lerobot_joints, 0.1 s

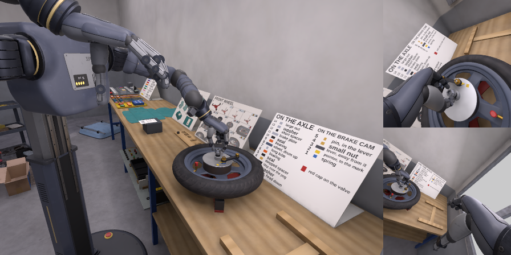R joints 86 79 -62 126 91 -59 15, 469 -240 459, 21 15 -97, 79 55 26, 96, tips 15 -11 124, 21 103 125, 4 105 126, -13 105 122, -28 103 103. L joints 62 48 -83 108 31 -68 73, 560 189 164, 4 0 -100, -100 -5 -4, 12, tips 15 -28 124, 16 -66 126, 6 -44 74, -10 -40 66, -21 -39 59. Torso joints 807. Base. Camera 694 -568 523, -29 89 -34, 95 32 2
{"right_j1.pos": 86.3, "right_j2.pos": 79.2, "right_j3.pos": -62.3, "right_j4.pos": 126.0, "right_j5.pos": 91.2, "right_j6.pos": -59.3, "right_j7.pos": 15.4, "right_grip.pos": 100, "right_thumb_x.pos": 15.2, "right_thumb_y.pos": -10.6, "right_thumb_z.pos": 123.5, "right_index_x.pos": 20.9, "right_index_y.pos": 103.0, "right_index_z.pos": 125.1, "right_middle_x.pos": 3.7, "right_middle_y.pos": 104.8, "right_middle_z.pos": 125.6, "right_ring_x.pos": -12.8, "right_ring_y.pos": 105.0, "right_ring_z.pos": 121.7, "right_little_x.pos": -27.6, "right_little_y.pos": 103.1, "right_little_z.pos": 102.9, "left_j1.pos": 62.3, "left_j2.pos": 47.9, "left_j3.pos": -82.8, "left_j4.pos": 108.2, "left_j5.pos": 30.7, "left_j6.pos": -67.8, "left_j7.pos": 73.4, "left_grip.pos": 12, "left_thumb_x.pos": 14.8, "left_thumb_y.pos": -28.2, "left_thumb_z.pos": 124.0, "left_index_x.pos": 15.5, "left_index_y.pos": -65.9, "left_index_z.pos": 125.8, "left_middle_x.pos": 6.1, "left_middle_y.pos": -43.7, "left_middle_z.pos": 73.9, "left_ring_x.pos": -9.9, "left_ring_y.pos": -40.4, "left_ring_z.pos": 66.0, "left_little_x.pos": -21.2, "left_little_y.pos": -38.8, "left_little_z.pos": 59.3, "t1.pos": 807.2, "forward.pos": 0.0, "left.pos": 0.0, "turn_left.pos": 0.0}

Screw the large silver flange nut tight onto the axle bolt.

{"right_j1.pos": 86.3, "right_j2.pos": 79.2, "right_j3.pos": -62.3, "right_j4.pos": 126.0, "right_j5.pos": 91.2, "right_j6.pos": -59.3, "right_j7.pos": 15.4, "right_grip.pos": 100, "right_thumb_x.pos": 15.2, "right_thumb_y.pos": -10.9, "right_thumb_z.pos": 123.2, "right_index_x.pos": 20.9, "right_index_y.pos": 104.5, "right_index_z.pos": 125.0, "right_middle_x.pos": 4.5, "right_middle_y.pos": 104.8, "right_middle_z.pos": 125.6, "right_ring_x.pos": -12.8, "right_ring_y.pos": 105.8, "right_ring_z.pos": 121.7, "right_little_x.pos": -27.4, "right_little_y.pos": 102.8, "right_little_z.pos": 103.1, "left_j1.pos": 59.7, "left_j2.pos": 39.0, "left_j3.pos": -78.9, "left_j4.pos": 104.9, "left_j5.pos": 26.3, "left_j6.pos": -90.5, "left_j7.pos": 94.4, "left_grip.pos": 11, "left_thumb_x.pos": 14.8, "left_thumb_y.pos": -29.1, "left_thumb_z.pos": 124.5, "left_index_x.pos": 15.5, "left_index_y.pos": -63.7, "left_index_z.pos": 125.7, "left_middle_x.pos": 6.1, "left_middle_y.pos": -43.0, "left_middle_z.pos": 74.0, "left_ring_x.pos": -10.0, "left_ring_y.pos": -40.8, "left_ring_z.pos": 66.2, "left_little_x.pos": -20.9, "left_little_y.pos": -38.7, "left_little_z.pos": 59.2, "t1.pos": 807.2, "forward.pos": 0.0, "left.pos": 0.1, "turn_left.pos": 0.0}
